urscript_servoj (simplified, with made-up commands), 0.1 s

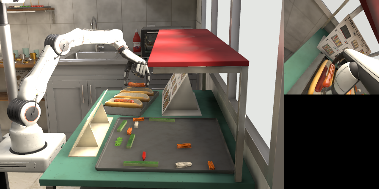R joints -56 32 64 -70 99 37, 536 456 87, -5 -25 -97, 98 -20 0, 71, tips 21 5 177, 22 129 179, 9 64 89, -15 61 79, -31 60 72. Torso joints 341. Base. Camera 720 -1406 540, -8 96 -27, 100 8 -2
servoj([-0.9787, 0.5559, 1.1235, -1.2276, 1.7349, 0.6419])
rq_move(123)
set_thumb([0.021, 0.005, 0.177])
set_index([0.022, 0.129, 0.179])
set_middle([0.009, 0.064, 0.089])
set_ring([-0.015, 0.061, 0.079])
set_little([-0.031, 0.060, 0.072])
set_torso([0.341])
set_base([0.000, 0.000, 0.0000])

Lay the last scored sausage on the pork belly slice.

servoj([-0.9779, 0.5586, 1.1365, -1.2219, 1.7189, 0.6580])
rq_move(151)
set_thumb([0.022, 0.011, 0.177])
set_index([0.022, 0.123, 0.179])
set_base([0.000, 0.000, -0.0004])
